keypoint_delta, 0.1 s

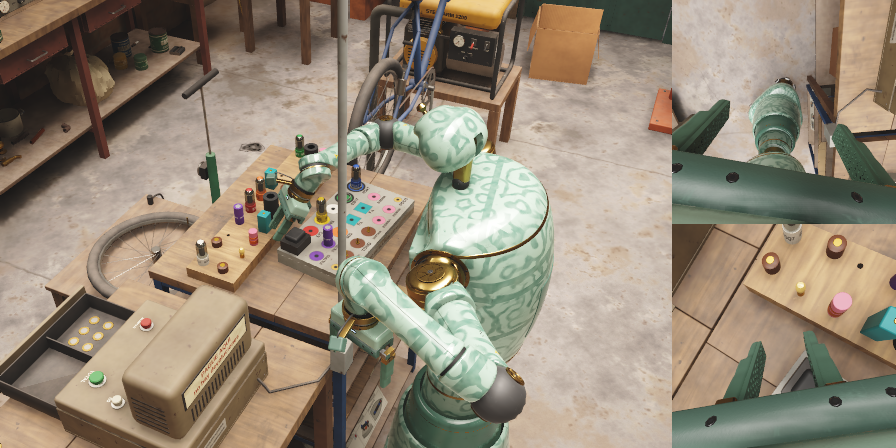R -164 1254 1497, -51 85 -15, -28 0 96, 42. L 42 1056 882, 0 100 1, -72 0 69, 110. Base. Camera 1390, 0 64 77, 100 0 0

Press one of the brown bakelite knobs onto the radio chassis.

R449516479491498509500498511 L500500500499500500499501500
